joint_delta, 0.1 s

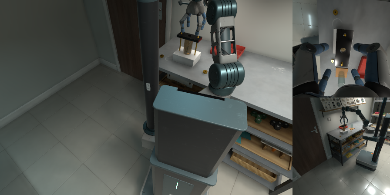R joints 33 -62 32 51 2 98 82, 592 125 1101, -1 0 -100, 57 -82 -1, 103, tips 0 -62 157, 61 0 157, 0 61 157, -61 0 157. Torso joints 577. Base. Camera -452 12 1564, 63 28 -73, 36 -93 -5

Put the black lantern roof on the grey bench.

R478522514488468491582501t500501500i500500500m500500500r500500500 B500500500
